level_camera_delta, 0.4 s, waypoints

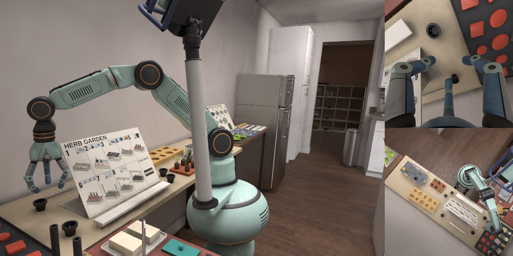R -461 352 756, 0 100 0, -100 0 -4, 60, tips 0 -38 147, 33 19 147, -33 19 146. Base. Camera 517, 1 19 98, 100 -3 0

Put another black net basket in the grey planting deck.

R570591474499499500501t500500500i500500500m500499500 B500500500
